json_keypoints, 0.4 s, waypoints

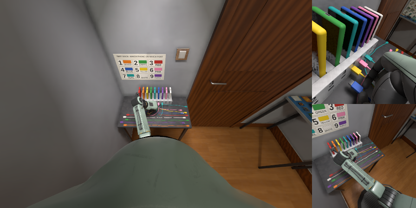R 644 57 813, 23 11 -97, 24 -97 -6, 2, tips 23 40 129, 24 69 131, 8 54 77, -14 51 68. Base. Camera 103 1 1644, 58 1 -82, 2 -100 0
{"arm": {"points": [616.3, 44.0, 928.5, 641.4, 67.8, 813.1, 646.5, 46.9, 811.9], "thumb": [23.2, 40.4, 129.1], "index": [24.4, 68.5, 131.3], "middle": [8.4, 53.6, 77.3], "ring": [-13.7, 51.5, 68.4]}, "base": [0.0, 0.0, 0.000]}

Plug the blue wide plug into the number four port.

{"arm": {"points": [631.2, 43.8, 926.2, 656.8, 66.8, 810.8, 661.5, 47.1, 809.7], "thumb": [22.8, 45.3, 127.1], "index": [25.5, 62.5, 128.3], "middle": [8.4, 53.6, 76.6], "ring": [-13.7, 51.5, 67.4]}, "base": [0.4, 0.0, 0.000]}
